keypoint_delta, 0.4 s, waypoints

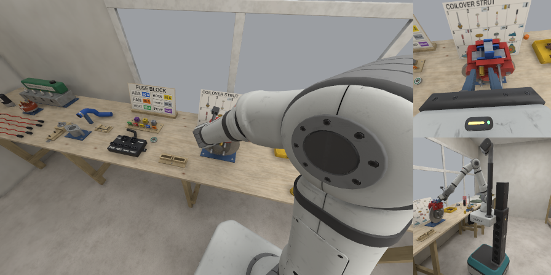R 38 487 486, 18 65 74, 97 0 -23, 28. Base. Head 31 48. Camera 765, 0 74 67, 100 0 0

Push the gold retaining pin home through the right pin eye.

R506480464502494504502494504 B500500500
